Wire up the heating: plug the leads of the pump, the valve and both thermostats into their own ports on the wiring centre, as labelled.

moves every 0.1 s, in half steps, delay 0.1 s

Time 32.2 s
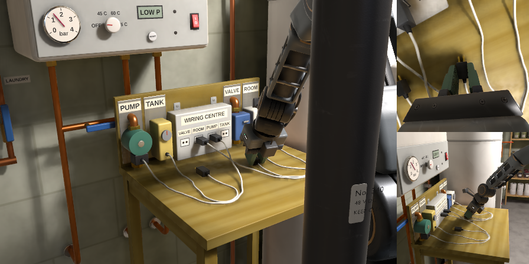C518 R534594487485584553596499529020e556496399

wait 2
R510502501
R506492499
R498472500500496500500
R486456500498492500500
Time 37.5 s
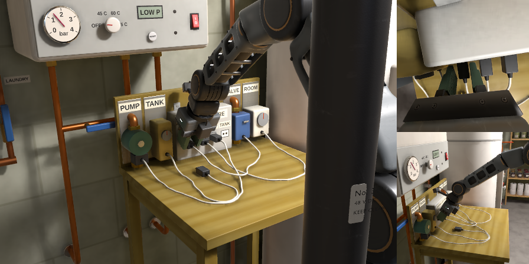C518 R492584493472584547585499552030e541502404

hold
R504502501
hold
hold
hold
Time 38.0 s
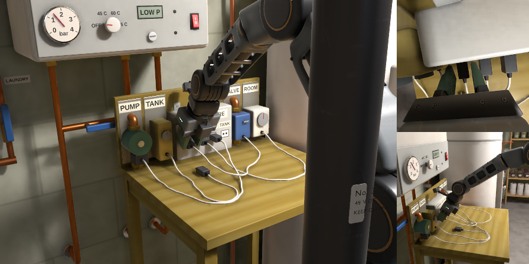C518 R492584494472584547585499552033e542502404

hold
R506496499
R507488495
R512480484
R514476472
R515478451500502500500
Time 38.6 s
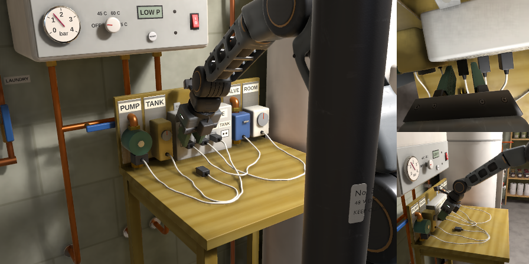C518 R494580490472584547585499552033e544499400

R516488433500502500503
R514504419498502500500
R514518419498502500500
R514526431
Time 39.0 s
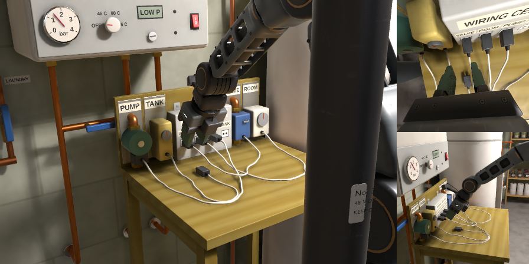C518 R496580473473584548586499550033e547493388

R512528446498502500500
R509522466
R508516483
R507510495
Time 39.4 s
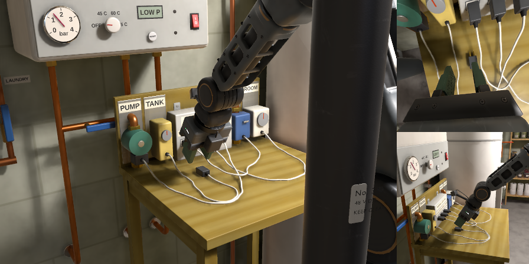C518 R497584465474584548587499549036e549491384

R504504501500500500500
hold
hold
R503508510
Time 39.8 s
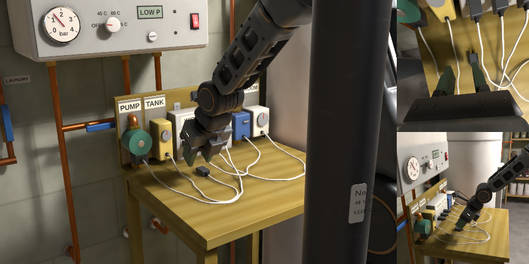C518 R497584464474584548587499549036e548491384

R501518518
R498526527
R500528530
R510522529
